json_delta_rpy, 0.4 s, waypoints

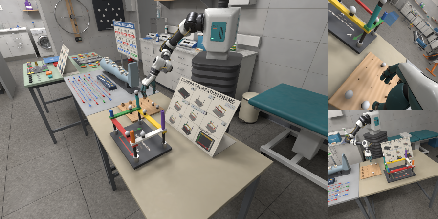R 299 -391 918, -1 0 -100, 86 -51 -1, 52, tips 15 13 124, 23 80 126, 7 79 125, -10 40 66, -21 39 60. Base. Camera 1278 182 1466, -77 -37 -52, -41 91 -4

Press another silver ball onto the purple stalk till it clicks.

{"arm": {"position": {"x": -27.8, "y": 7.6, "z": -40.2}, "rotation": {"roll": 0.4, "pitch": 0.5, "yaw": 0.1}, "thumb": {"thumb_x": 0.1, "thumb_y": 0.1, "thumb_z": 0.0}, "little": {"little_x": -0.2, "little_y": 0.0, "little_z": -0.3}}, "base": {"forward": -0.1, "left": -0.1, "turn_left": 0.0}}
